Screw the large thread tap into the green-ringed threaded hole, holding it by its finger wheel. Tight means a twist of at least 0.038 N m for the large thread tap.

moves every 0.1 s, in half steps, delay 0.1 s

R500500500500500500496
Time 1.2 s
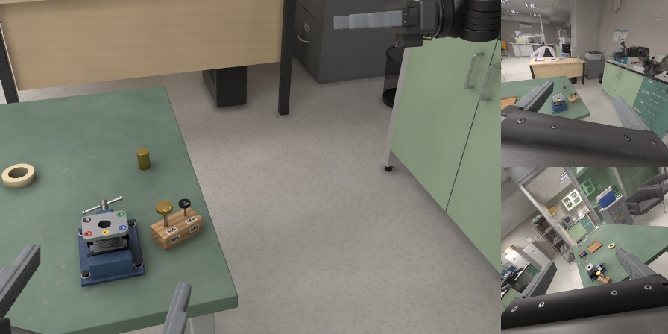C536 R539582454400507494497537593110e655618456 L475584323514507599597518485110e499606206

R487506495502500499500
R468514488505500497487
R442528478508498492500
R417542470510498486492
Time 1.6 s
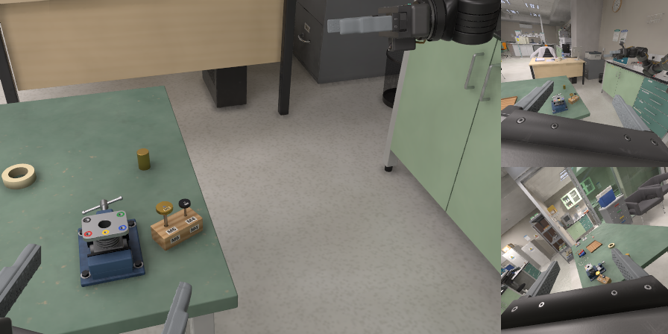C536 R535584452401509494498535594097e654617458 L476584323514507599597518485110e499606206

R420542473510498482500
R441534480510500484500e460424548
R459524484507500487500e472420539
R465522483505498487500
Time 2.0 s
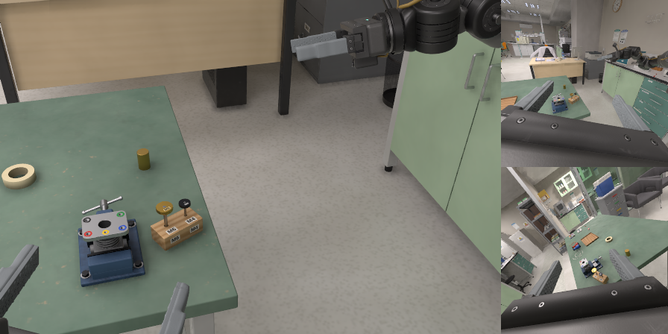C536 R520592447402520494500529596089e644604468 L475584323514507599597518485110e499606206

R464522485505498487500e464428531
R465524490505500489491e453464518
R465522492505500489500e442500511
R467522490505498487500e433526507
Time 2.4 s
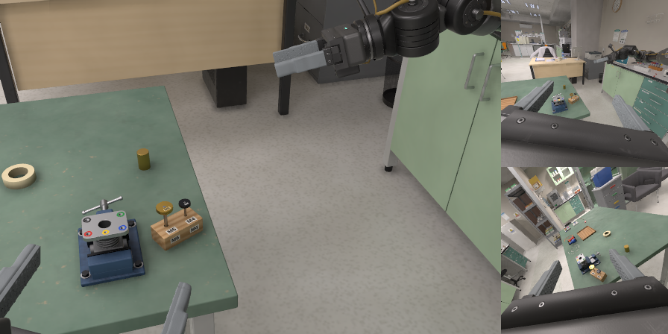C536 R513597444404529495502525597088e636591474 L475584323514507599597518485110e499606206

R468522488505498487500e425538503
R468522486505498487500e420540498
R466522486506498485492e417536497
R449536482508496475500e375532489
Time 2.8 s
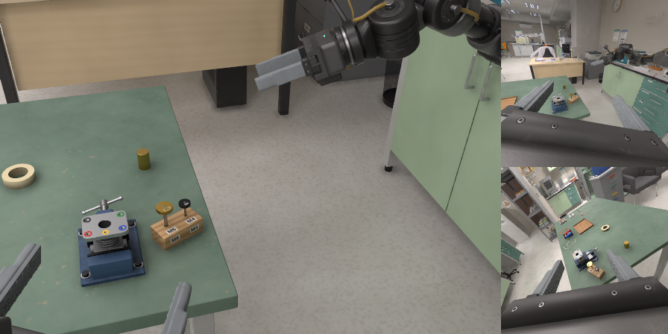C536 R506602442408538495503522598073e622598475 L476584323514507599597518485110e499606206

R426554472511496463491e343502487
R413566467514494456500e335466484
R413570467515492452491e343436475
R419574469514492448500e348426464
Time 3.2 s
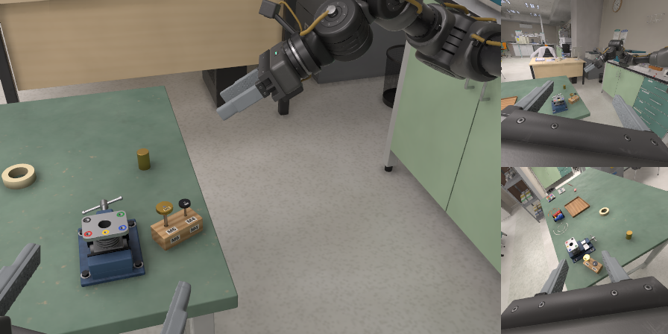C536 R491613437421561495503513599056e593599473 L475584323514507599597518485110e499606206

R427576470513492446494e357426452
R433584472511490443500e363428437
R438588475509490443500e365430419
R449588480509490445500e372434406
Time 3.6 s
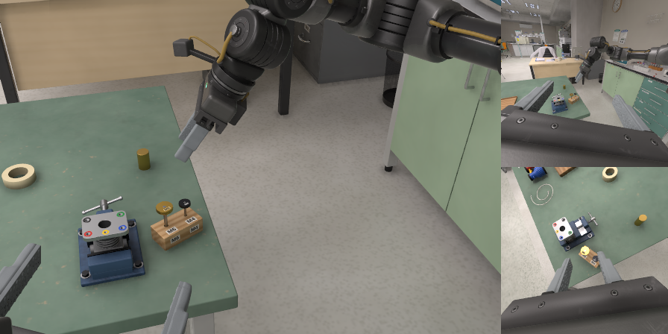C536 R475630431451587496499504600048e563584464 L476584323514507599597518485110e499606206

R462586485508490448500e385440397
R478572491506492456500e407460398 Le500500500
R491552496503494470500e432482414
R499532498502496482500e461494446 Le500500500
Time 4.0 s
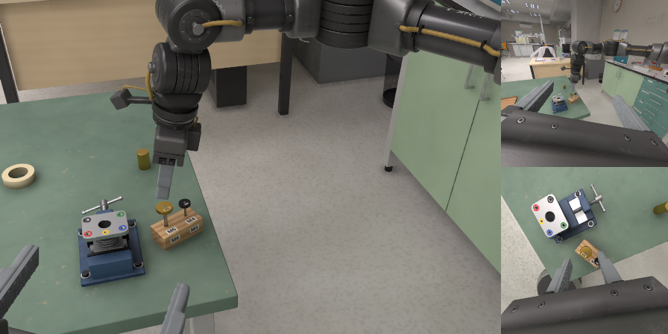C536 R468646428484599499493500600048e539573443 L475584323514507599597518485110e499606206

R500516500
hold
hold
hold
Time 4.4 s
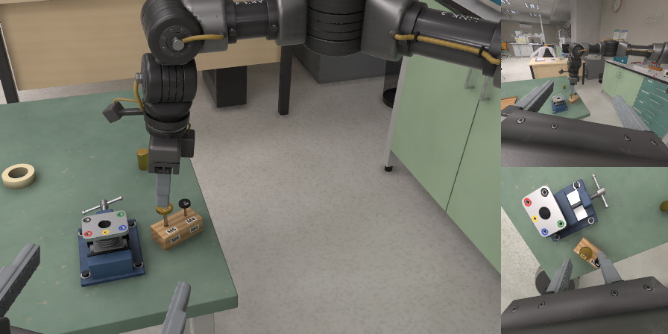C536 R468649428489599499492500600048e534572436 L475584323514507599597518485110e499606206

R501518502
R501536504e498508501
R499552504e495508497
R496556501e494516490
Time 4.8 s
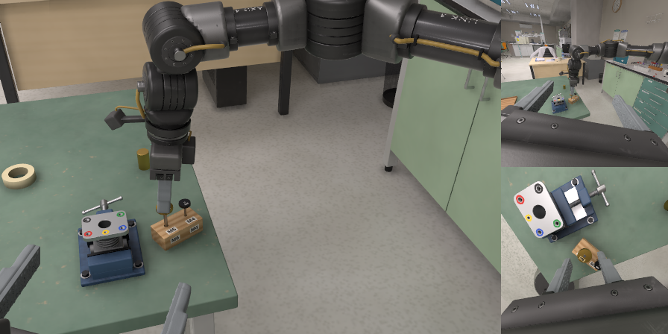C536 R468654429489599500492500600048e534573437 L475584323514507599597518485110e499606206

R496546499
R496528499
R498512500
hold
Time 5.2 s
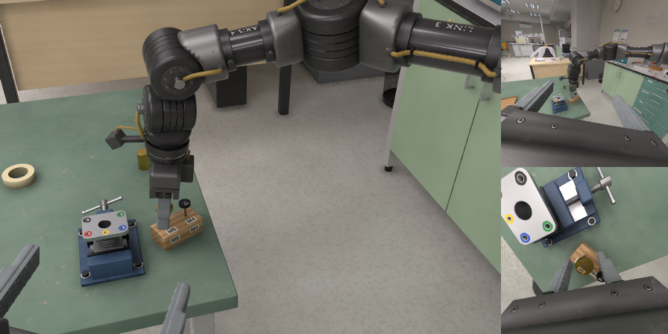C536 R467662429489599499492500600048e533576435 L475584323514507599597518485110e499606206

hold
R500500500500500500493
hold
hold
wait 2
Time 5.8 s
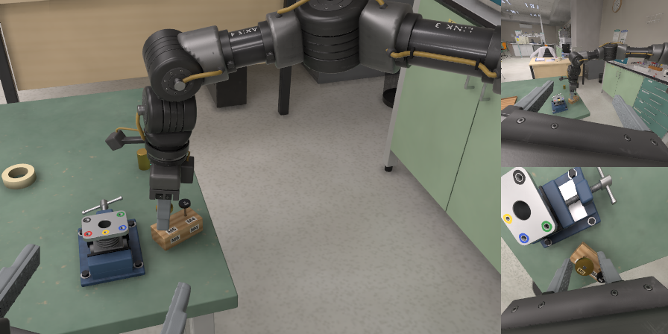C536 R467662429489599499492500600048e533577434 L475584323514507599597518485110e499606206

hold
R500500500500500500493
hold
R502500500500500500493
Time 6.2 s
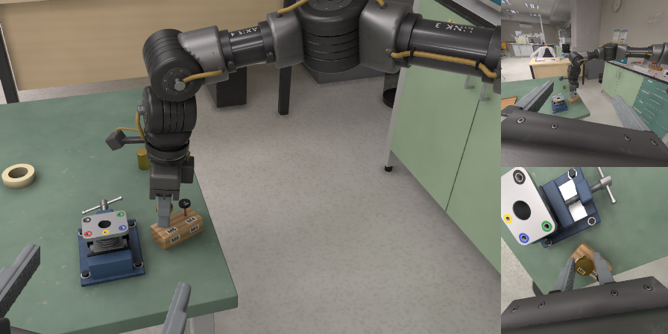C536 R467662429489599499492500600034e533577434 L475584323514507599597518485110e499606206

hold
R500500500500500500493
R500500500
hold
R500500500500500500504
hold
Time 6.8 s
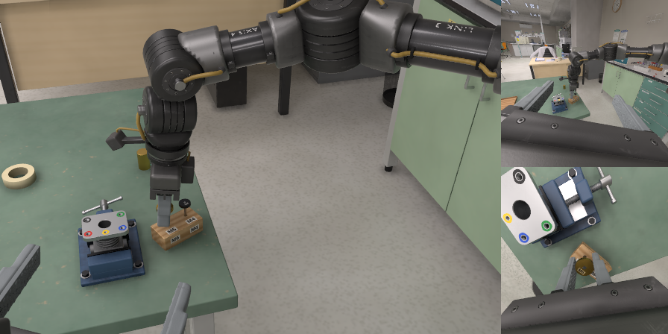C536 R467662429489599499492500600029e533577434 L475584323514507599597518485110e499606206

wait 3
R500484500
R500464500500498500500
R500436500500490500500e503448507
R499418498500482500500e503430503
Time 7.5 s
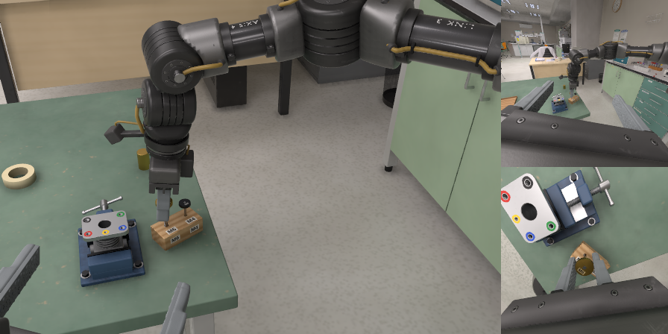C536 R467658429489599499491500600030e533575435 L475584323514507599597518485110e499606206

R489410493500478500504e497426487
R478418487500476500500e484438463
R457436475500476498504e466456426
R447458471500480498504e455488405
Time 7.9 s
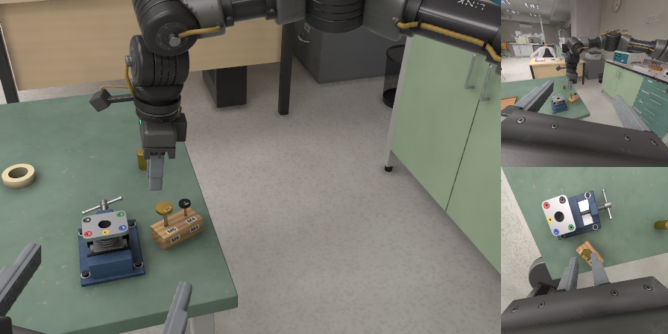C536 R464641427489599497475500597024e532561432 L476583323514507599597518485110e499606206

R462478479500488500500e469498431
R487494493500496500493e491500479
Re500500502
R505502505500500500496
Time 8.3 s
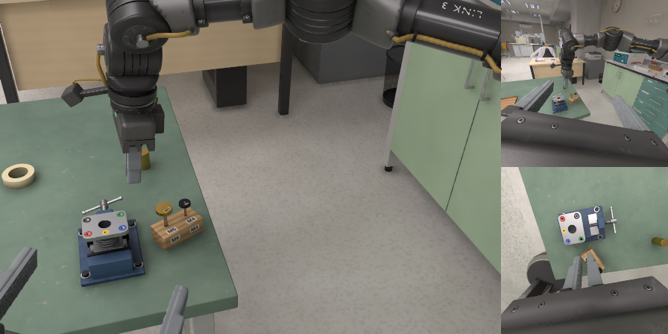C536 R458637423490599496468500595011e526559419 L475584323514507599597518485110e499606206

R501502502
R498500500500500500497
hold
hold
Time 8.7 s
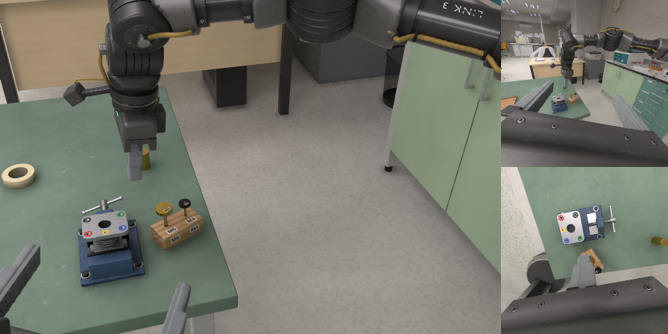C536 R458637424490599496468500595000e526559419 L475584323514507599597518485110e499606206

hold
R517506508500508500540
R534516514500516500540
R548536522500526500540
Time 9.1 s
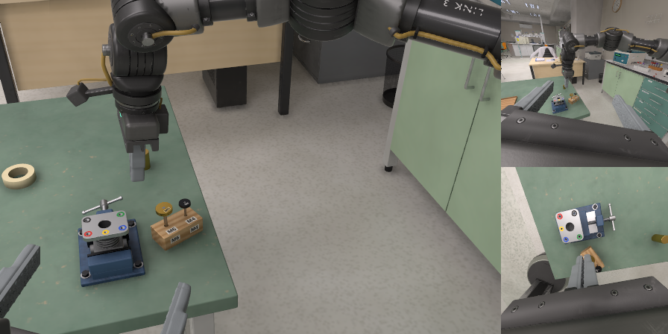C536 R460638424490599497471500596009e527559421 L475584323514507599597518485110e499606206

R550552524500532502532
R535552518500528502500
R515540508500518500500
R504522499
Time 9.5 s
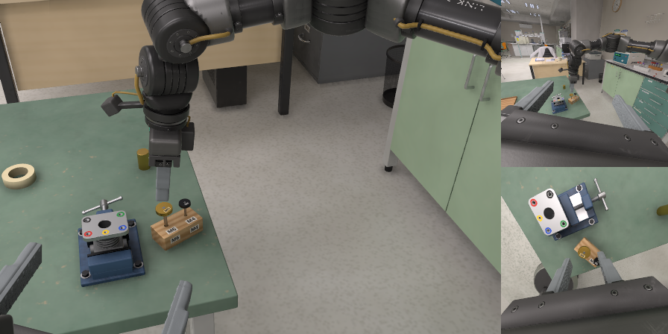C536 R468647429488599499490500600048e535563436 L476584324514507599597518485110e499606206

R501508496
hold
R501500502
hold
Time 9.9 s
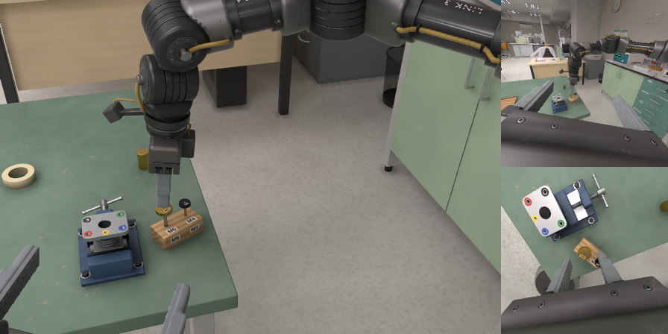C536 R468649428489599499492500600048e535565436 L475584323514507599597518485110e499606206

R500510502
R500526502
R499544504
R497554503
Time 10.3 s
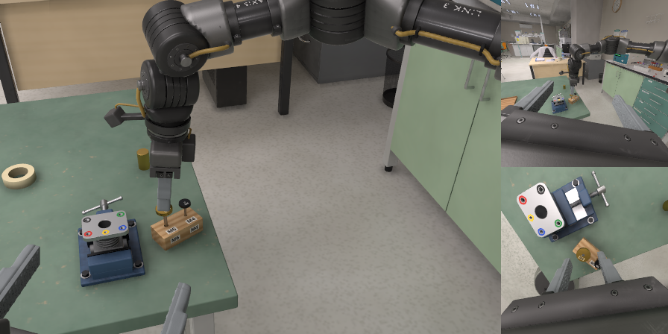C536 R468653429489599499492500600048e534567436 L475584323514507599597518485110e499606206

R496552501
R496538499
R498520500
hold
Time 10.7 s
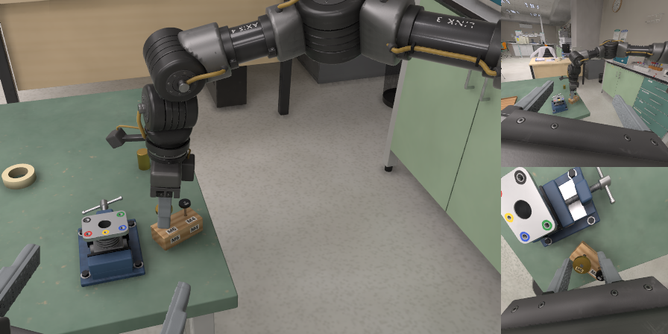C536 R468662429489599499492500600048e533573434 L475584323514507599597518485110e499606206

hold
R500500500500502500460
R500500500500502500460
R500500500500500500460
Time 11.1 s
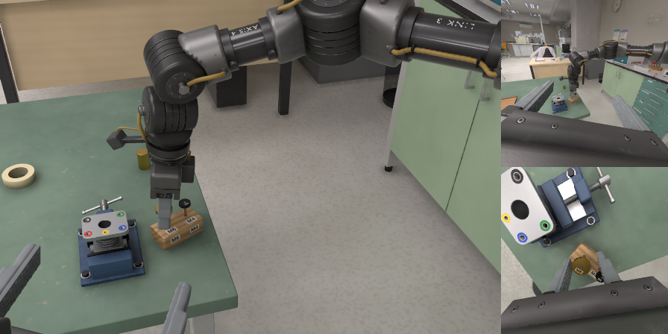C536 R467663429489599499493500600039e533574434 L475584323514507599597518485110e499606206

R500500500500500500469
hold
hold
R500484500500498500500
R500464500500496500500
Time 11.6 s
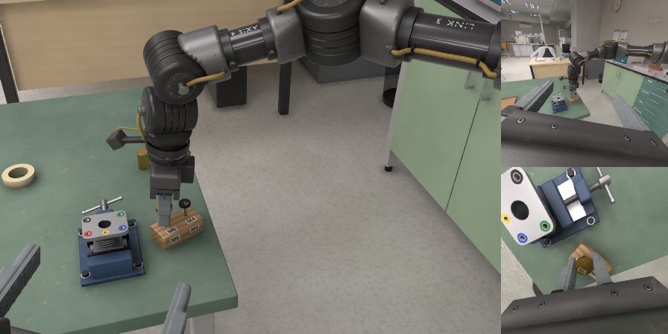C536 R467663429489599499493500600029e533574434 L475584323514507599597518485110e499606206

R500436500500490500500
R500420498500482500500
R490412491498478500500
R478418487498476500500
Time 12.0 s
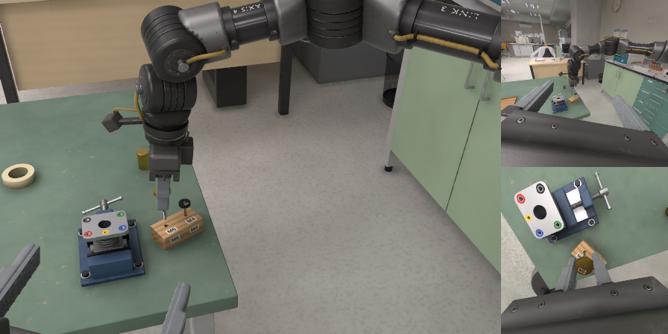C536 R467651429489599499486500599029e534566435 L475584323514507599597518485110e499606206

R458434476500476500500
R441456470500478498500
R438484467500480498500
R444502468502484500500
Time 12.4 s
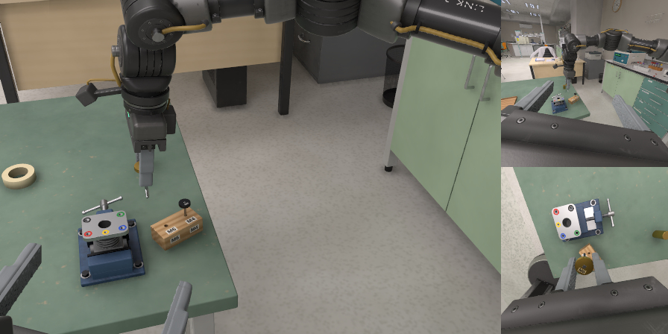C536 R460638425490599496469501595029e527560422 L476584323514507599597518485110e499606206

R462516479501488502500
R480518491501492502500
R494516501500496502500
hold
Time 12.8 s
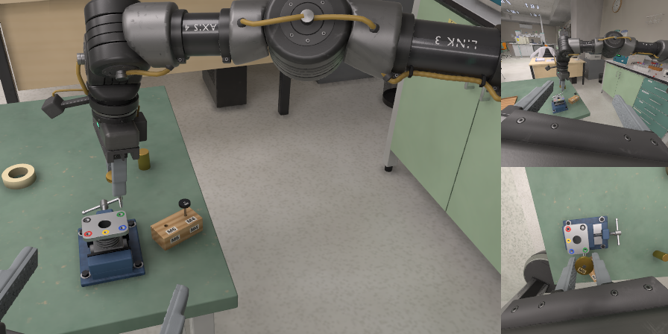C536 R451639420491599496460500592029e521567404 L475584323514507599597518485110e499606206

hold
hold
hold
R502502500502500500500
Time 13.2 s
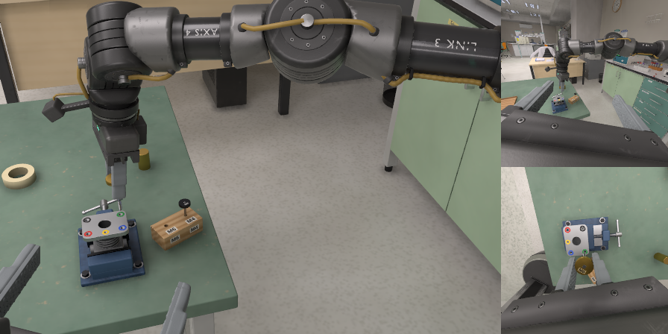C536 R451640420490599495460500591029e521568404 L475584323514507599597518485110e499606206

R500506502504500501500
R500508500504500501500
R498508500
R500508500
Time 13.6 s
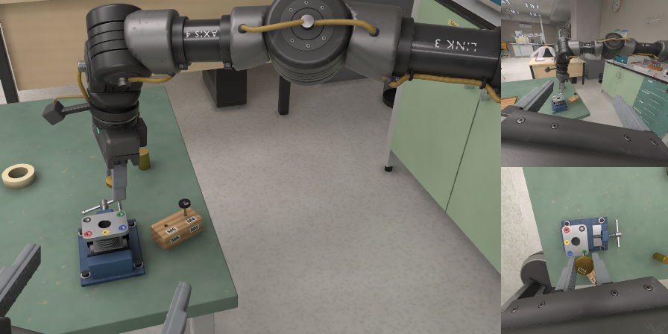C536 R451642420489599497460498591029e521568404 L475584323514507599597518485110e499606206

R500508500500500502500
R500506500
R502506500
R502506500
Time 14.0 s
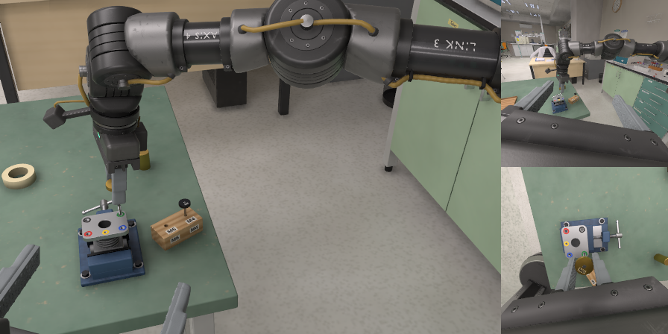C536 R451643420489599497460498591029e521569404 L475584323514507599597518485110e499606206

R500500500
hold
hold
hold
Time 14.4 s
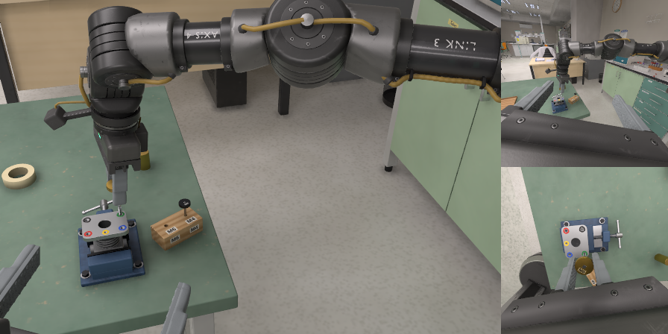C536 R451643420489599497460498591029e521569405 L475584323514507599597518485110e499606206

hold
hold
R500500500494548499505
R500500500490598498500e497512485
R500500500486620497500e499504496
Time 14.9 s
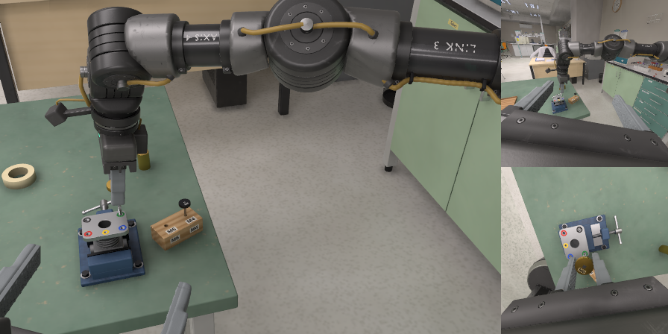C536 R451643420489599498481500598029e521570403 L476584323514507599597518485110e499606206

R500500500484620496500e502500500
R500500502484622496500e500500500
R500500502486622499500e500502500
R500500502486622499500e499500504
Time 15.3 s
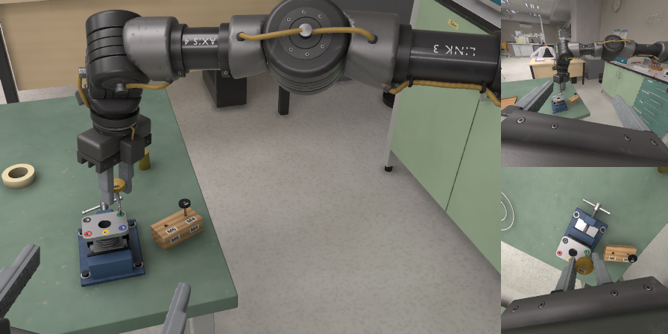C536 R451643420489599498563508577029e520570402 L475584323514507599597518485110e499606206

R500500502484622498500e501500504
R500500502484620498500e501498506
R500500502486622499500e500502500
R501500502486622497500e500500500
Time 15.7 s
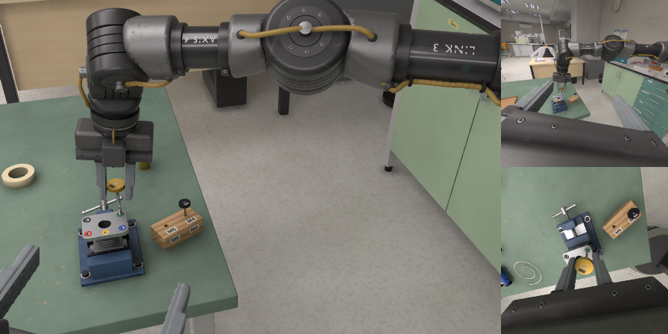C536 R451643419488599497599512501029e520570403 L475584323514507599597518485110e499606206

R501500502486622497500e500500500
R501500502484624496500e503498503
R501500502484622496500e500500502
R503500503484620496500e500500502
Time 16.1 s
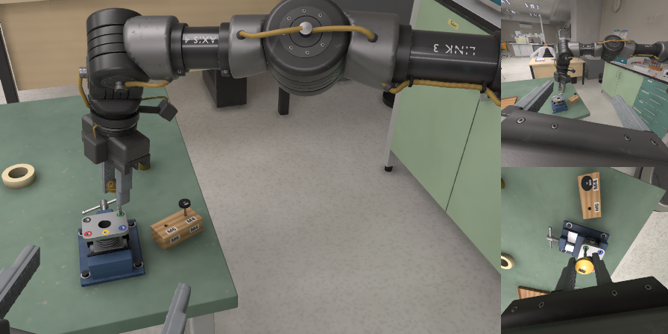C536 R450644420488599498564506423029e520571403 L475584323514507599597518485110e499606206

R504498501486622497500e500500498
R502498500486622497500e500496502
R502498500484622496500e498498501
R504500501482620496500e499506498
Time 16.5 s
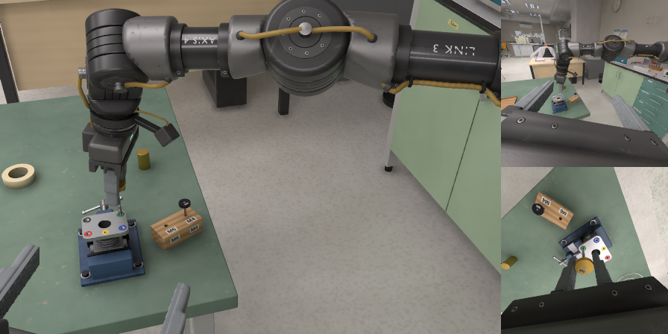C536 R450643420489599499483497402029e520570402 L475584323514507599597518485110e499606206

R502500500484614498500e499510494
R502500500490572500500
R502500500496530501500
hold
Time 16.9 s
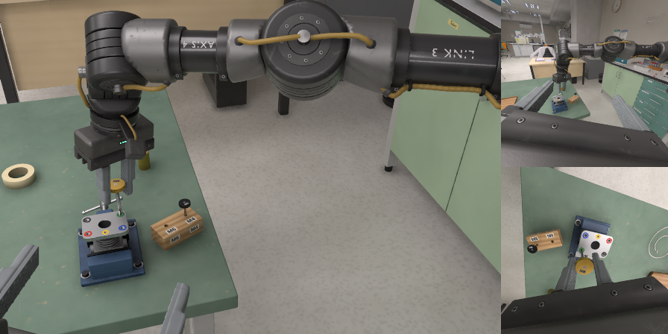C536 R450643420489599498427491432029e520572401 L475584323514507599597518485110e499606206

hold
R502498500500500500500
hold
hold
hold
R502498500500500500500
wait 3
R502498500500500500510
R502498500500500500507
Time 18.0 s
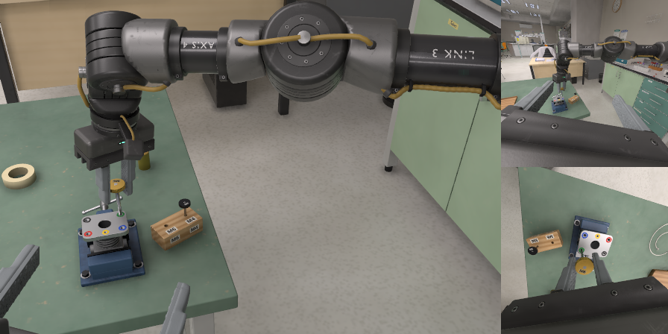C536 R450643420489599498426490434029e520572401 L475584323514507599597518485110e499606206

R502498500500498500500
R500500500502468500500
R500502500508424502500
R500502500512392501500
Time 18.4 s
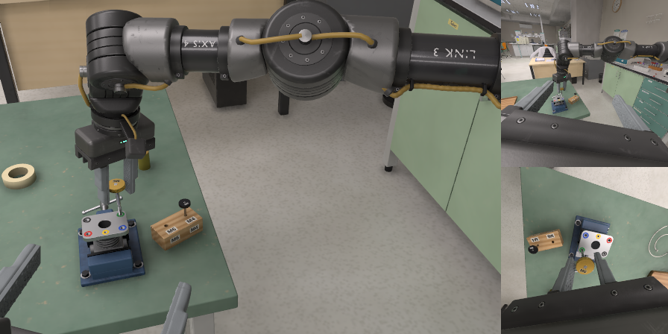C536 R451643420489599498431491428036e520571402 L476584323514507599597518485110e499606206

R500498500514384501500
R502500500514384501500
R500498500514384503500e508474520
R500500500512384503500e504490509
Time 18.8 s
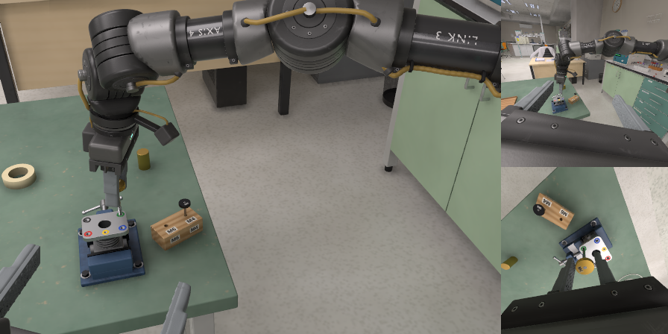C536 R451644420489599499504499400036e522564407 L475584323514507599597518485110e499606206

R500500502512384501500e502494500
R500500500514382501500e500498498
R500500498514382501500e499502498
R500500500514382501500e499504498
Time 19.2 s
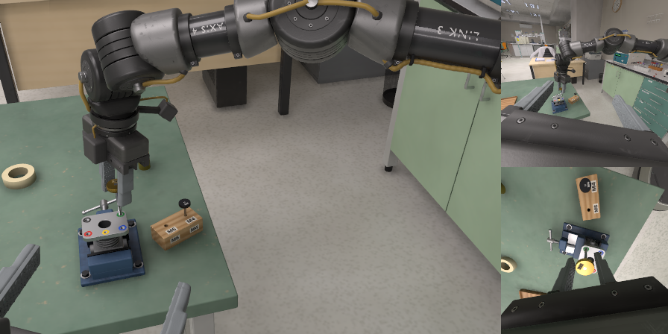C536 R451644420489599499577508436036e522563408 L475584323514507599597518485110e499606206

R500500500514382501500e499504498
R500500500515382499500e497500497
R501500502515382499500e499500498
R502500500513384499500e498500500
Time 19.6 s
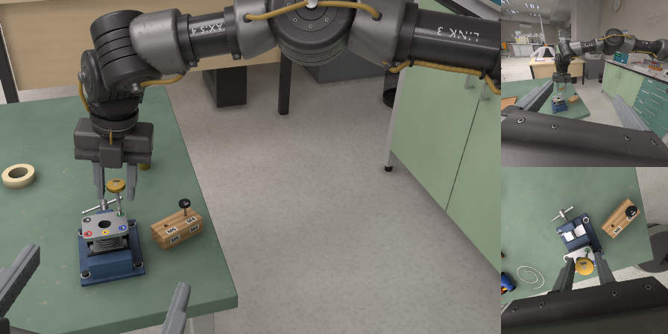C536 R451644420489599500598510517036e522563408 L475584323514507599597518485110e499606206

R500500500513382499500e499500498
R500500500513384499500e499500496
R500498500512382501500e502500499
R500500500513384499500e498500500
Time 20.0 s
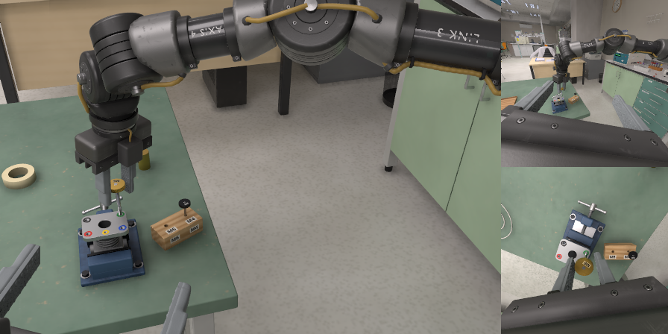C536 R451644420490600501553505585036e522563407 L475584323514507599597518485110e499606206

R500500500513382499500e500496500
R500500500513384499500e500498498
R500498502513382499500e500498498
R500500500513382499500e499504498
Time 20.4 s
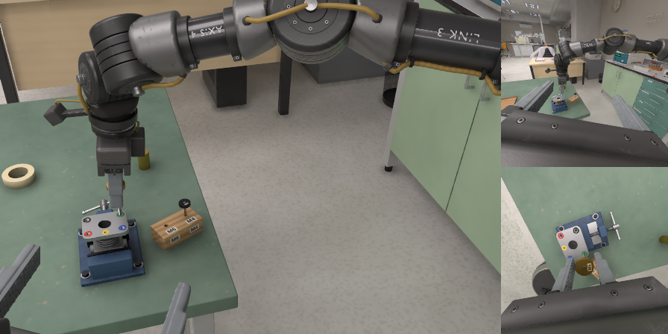C536 R451644420490600501472496596036e522563407 L475584323514507599597518485110e499606206

R500500500513384499495e498504500
R500500500511410498500
R502500500504458499500
R502500500500490498495
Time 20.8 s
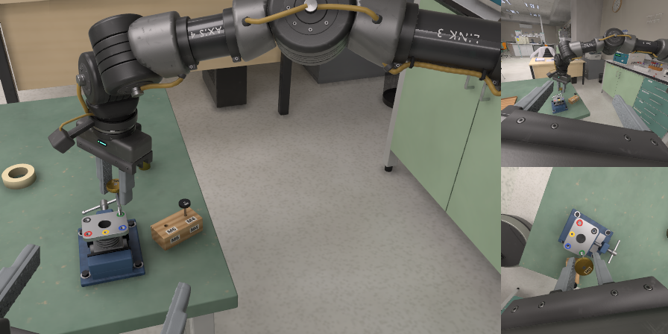C536 R450644420490599502413490548031e522563407 L475584323514507599597518485110e499606206

R500500500500500500500
hold
R500500500500500500495
R500500500498530501500
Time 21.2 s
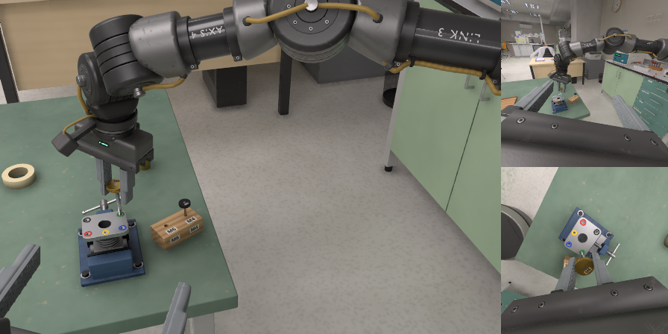C536 R451644420490600502411490544029e522562407 L475584323514507599597518485110e499606206

R500500500493574503500e494530482
R500500500489606502500
R500500500487616501500
R500500500487618503500e495528478
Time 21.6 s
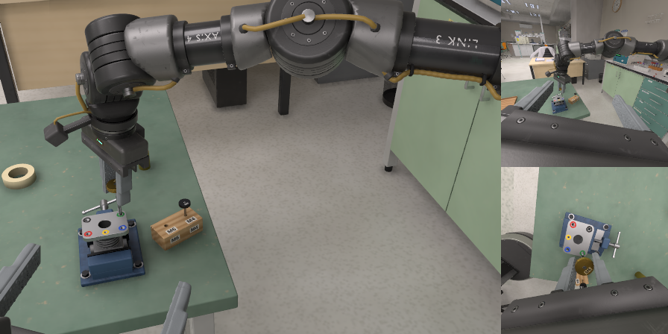C536 R451644420490599502438492578029e521567403 L476584323514507599597518485110e499606206

R500500500489618504500e499508494
R500500500487620503500e500500502
R500500500487618501500e498498501
R500500500487618501500e498498501
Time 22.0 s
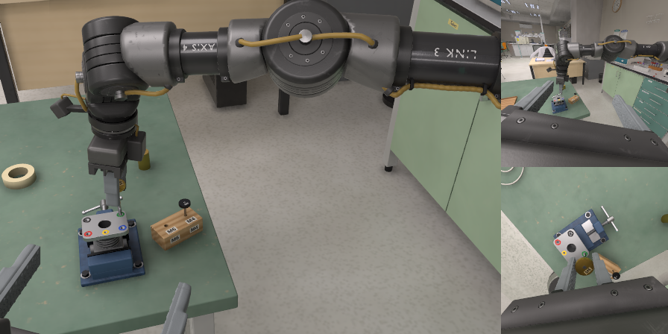C536 R451644420490599503518499598029e520571400 L476584323514507599597518485110e499606206

R500500500487616503500e501498504
R500500500486618505500e501502502
R500502500487616503500e500502502
R500502500487616503500e500502502
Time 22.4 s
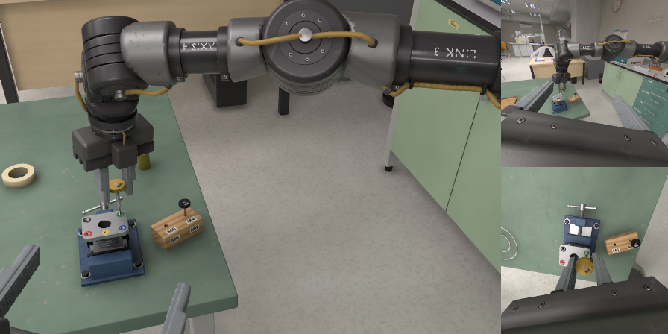C536 R451643420490599502585507551029e520570401 L475584323514507599597518485110e499606206

R500502500489618504500e500500502
R500502500489616504500e502500500
R500502500487616503500e500502502
R500500500487618503500e500502500
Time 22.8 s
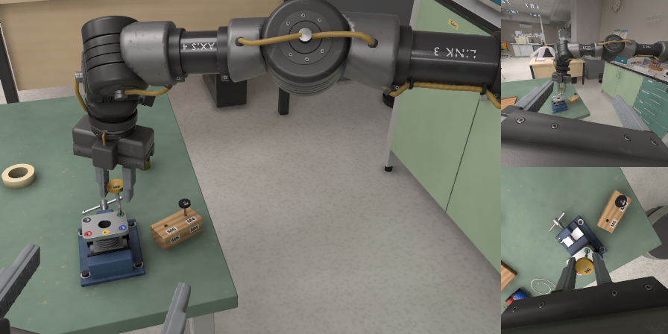C536 R451644420490599503595510471029e520570401 L475584323514507599597518485110e499606206

R500500500487618501500e498500500
R500500500487616501500e498500500
R500500500487618503500e499498504
R500500500487618503500e500500502
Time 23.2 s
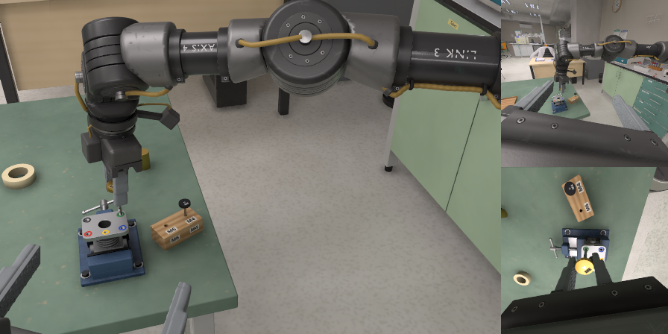C536 R451644420490599502541506409029e520571400 L476584323514507599597518485110e499606206

R500500500487618501500e499502498
R500500500487616501500e500502498
R500500500487618503500e502504499
R500500500491588504500e500502500
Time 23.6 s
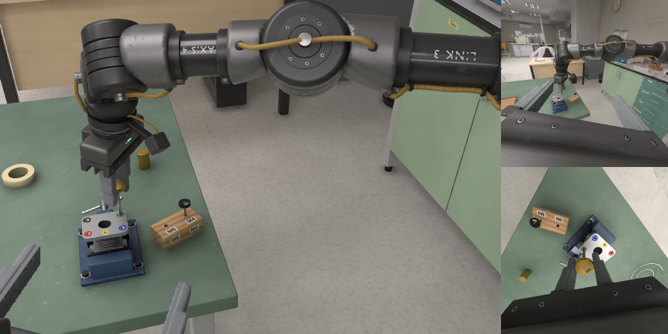C536 R451644420491600503459499409029e520571400 L475584323514507599597518485110e499606206

R500500500495544503500
hold
hold
R500500500498500500510
